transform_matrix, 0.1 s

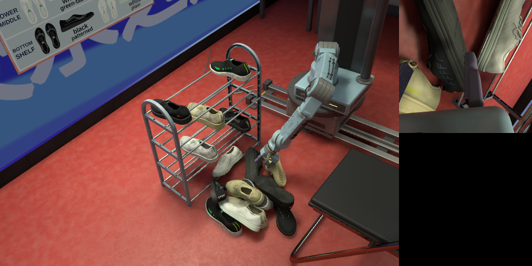R 613 -53 127, 40 -48 -78, 49 -61 62, 72. Base. Camera 1731 731 1593, -50 -54 -67, -66 74 -10
matrix: 0.778 0.489 0.395 0.613 0.629 -0.611 -0.482 -0.053 0.006 0.623 -0.782 0.127; gripper: 0.072
base: 0.000 0.000 0.000

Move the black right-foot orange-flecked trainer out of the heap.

matrix: 0.778 0.495 0.388 0.621 0.629 -0.611 -0.481 -0.058 -0.001 0.619 -0.786 0.115
